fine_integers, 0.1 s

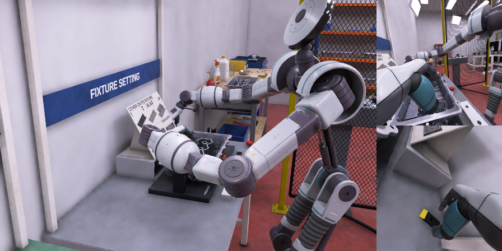R 655 -812 72, 19 -26 -95, 79 61 -1, 32, tips 21 22 153, 22 94 155, 9 55 93. L 547 -67 237, -64 -19 -74, 26 86 -44, 51, tips 21 -22 153, 34 -93 155, 9 -93 154. Base. Camera 647 1460 832, -5 -95 -30, -100 5 1
65486,-81163,7239,12515,25552,-2161,3201,2134,2190,15315,2178,9400,15452,874,5460,9294,54676,-6650,23657,-5327,-24046,4601,5053,2133,-2229,15307,3375,-9293,15482,888,-9350,15435,0,0,0

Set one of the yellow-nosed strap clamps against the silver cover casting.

65685,-81141,6639,12519,25550,-2164,2966,2134,2490,15315,2178,9200,15452,791,5464,9260,54686,-6646,23657,-5326,-24047,4601,5072,2150,-2164,15385,3374,-9315,15485,945,-9381,15482,10,20,2
